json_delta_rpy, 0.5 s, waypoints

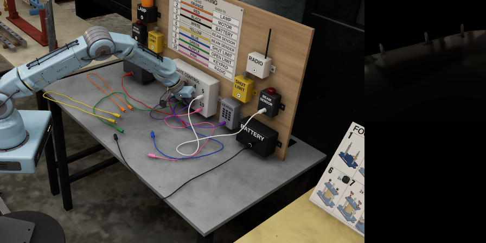R 759 248 62, 57 -2 -82, 56 -72 41, 12. Base. Camera 622 -1336 1004, 6 84 -55, 100 -4 5

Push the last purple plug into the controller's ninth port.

{"arm": {"position": {"x": 0.1, "y": -0.3, "z": 0.4}, "rotation": {"roll": 0.0, "pitch": 0.0, "yaw": 0.1}, "grip": 0.34}, "base": {"forward": -0.1, "left": 0.0, "turn_left": 0.0}}
